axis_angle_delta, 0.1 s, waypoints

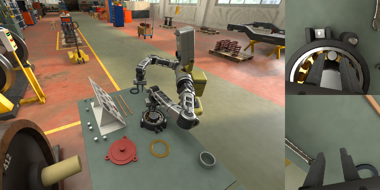R 409 69 124, 0 0 -100, 100 7 0, 28. L 284 265 84, 6 -16 -98, -94 -35 0, 28. Base. Camera 238 1043 774, 12 -81 -58, -99 -15 0

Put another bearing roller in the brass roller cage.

left position: 0.8 1.4 2.5; rotation: -0.26 0.96 -0.09 0.1
base: 0.0 0.0 0.0
